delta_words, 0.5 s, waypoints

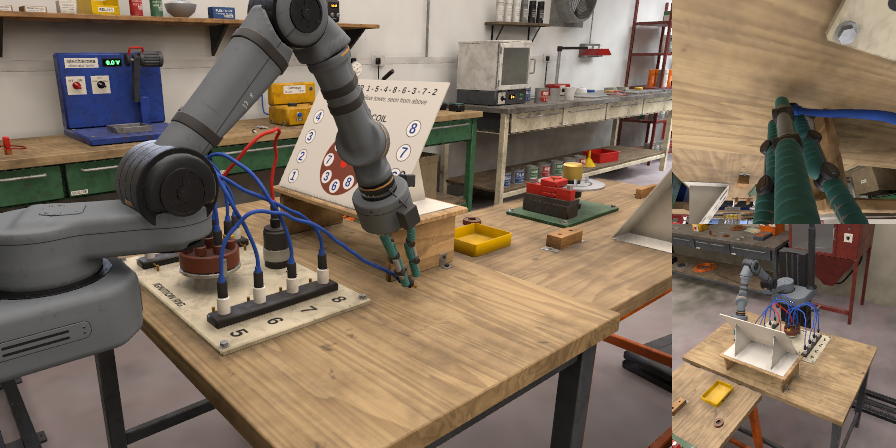R 132 401 999, 30 90 30, -94 33 -6, 19. Base. Camera 446, 0 29 96, 100 1 0

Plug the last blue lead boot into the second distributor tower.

R left 7 up 64 near 31 tipaway 0 close 19
